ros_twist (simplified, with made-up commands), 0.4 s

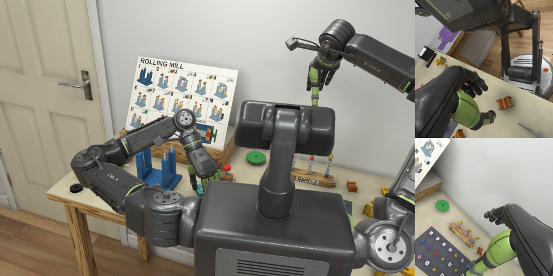R 480 -107 400, 0 0 -100, 100 0 0, 96, tips 15 -12 123, 21 106 124, 4 106 125, -13 107 122, -28 104 102. L 337 196 118, 0 0 -100, 69 72 0, 40, tips 15 -20 124, 21 -75 125, 4 -74 125, -12 -75 122, -27 -77 110. Base. Camera -523 53 821, 85 12 -51, 15 -99 2

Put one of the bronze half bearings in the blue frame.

right_twist: {linear: {x: 0.000, y: -0.001, z: 0.000}, angular: {x: 0.00, y: 0.00, z: 0.00}}
right_gripper: {position: 0.096}
right_thumb: {thumb_x: 0.000, thumb_y: 0.000, thumb_z: 0.000}
right_index: {index_x: 0.000, index_y: 0.000, index_z: 0.000}
right_middle: {middle_x: 0.000, middle_y: 0.000, middle_z: 0.000}
right_ring: {ring_x: 0.000, ring_y: 0.000, ring_z: 0.000}
right_little: {little_x: 0.000, little_y: 0.000, little_z: 0.000}
left_twist: {linear: {x: -0.019, y: -0.022, z: -0.106}, angular: {x: 0.01, y: 0.01, z: -0.29}}
left_gripper: {position: 0.040}
left_thumb: {thumb_x: 0.000, thumb_y: 0.000, thumb_z: 0.000}
left_index: {index_x: 0.000, index_y: 0.000, index_z: 0.000}
left_middle: {middle_x: 0.000, middle_y: 0.000, middle_z: 0.000}
left_ring: {ring_x: 0.000, ring_y: 0.000, ring_z: 0.000}
left_little: {little_x: 0.000, little_y: 0.000, little_z: 0.000}
cmd_vel: {linear: {x: 0.000, y: 0.000}, angular: {z: 0.000}}
